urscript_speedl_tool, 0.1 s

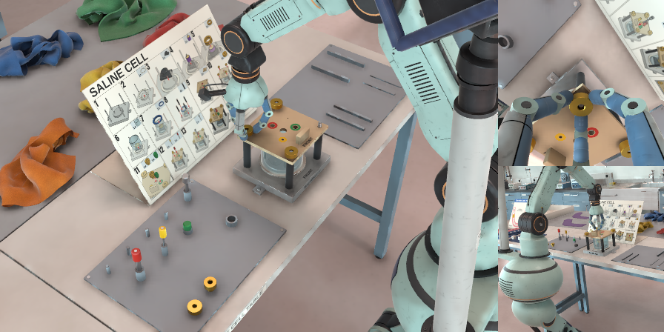R -12 971 1100, 0 100 0, 29 -1 96, 24, tips 0 -20 147, 18 10 147, -17 10 146. Base. Camera 1100, 0 70 71, 100 1 0

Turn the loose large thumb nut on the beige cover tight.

speedl(in_tool([0.001, -0.001, -0.003, 0.02, 0.01, 2.22]), a=5)
rq_move(238)
set_thumb([0.000, 0.000, 0.000])
set_index([0.000, 0.000, 0.000])
set_middle([0.000, 0.000, 0.000])
set_base([0.000, 0.000, 0.00])
